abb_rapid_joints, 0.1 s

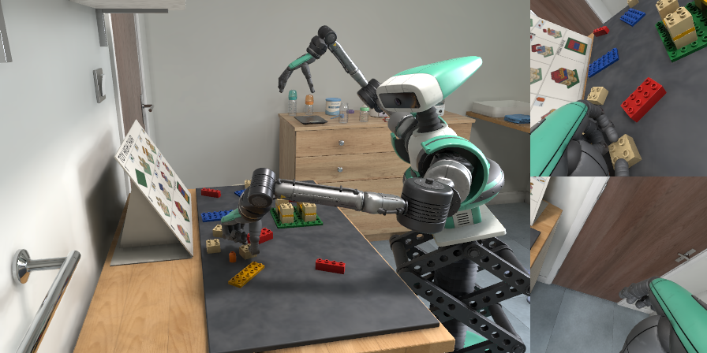R joints 142 54 -76 87 -92 102 -148, 541 -278 312, 0 -1 -100, 100 0 0, 96, tips 15 -12 123, 21 106 124, 4 106 125, -13 107 122, -28 104 102. L joints 120 73 -96 69 122 -76 -58, 583 454 27, 1 0 -100, -62 79 0, 12, tips 17 -28 106, 18 -66 107, 7 -44 74, -10 -40 66, -21 -39 60. Torso joints 121. Base. Camera 391 1316 513, 16 -93 -32, -99 -17 -1
T_ROB_R: MoveAbsJ [142.4,54.0,-75.9,87.0,-91.9,102.5,-147.7], vmax, fine, tool0;
T_ROB_R: g_MoveTo 96.0;
T_ROB_R: Set_thumb [15.0,-12.0,123.1];
T_ROB_R: Set_index [21.1,105.6,124.2];
T_ROB_R: Set_middle [4.0,106.3,125.3];
T_ROB_R: Set_ring [-12.5,106.7,121.6];
T_ROB_R: Set_little [-28.1,104.4,102.2];
T_ROB_L: MoveAbsJ [119.9,72.9,-96.3,68.7,122.3,-75.8,-58.3], vmax, fine, tool0;
T_ROB_L: g_MoveTo 11.8;
T_ROB_L: Set_thumb [17.1,-28.0,106.5];
T_ROB_L: Set_index [17.9,-65.7,107.1];
T_ROB_L: Set_middle [6.6,-43.9,74.4];
T_ROB_L: Set_ring [-9.6,-40.2,65.8];
T_ROB_L: Set_little [-21.2,-38.9,59.6];
Set_torso [120.8];
Set_base [0.0,0.0,0.0];

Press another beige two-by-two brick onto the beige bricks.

T_ROB_R: Set_thumb [14.9,-12.0,123.1];
T_ROB_L: g_MoveTo 5.5;
T_ROB_L: Set_thumb [17.1,-33.0,106.4];
T_ROB_L: Set_index [17.9,-61.7,108.1];
T_ROB_L: Set_middle [6.6,-44.0,73.7];
T_ROB_L: Set_ring [-9.6,-40.2,65.4];
T_ROB_L: Set_little [-20.9,-38.8,59.6];
Set_base [0.1,-0.1,0.0];
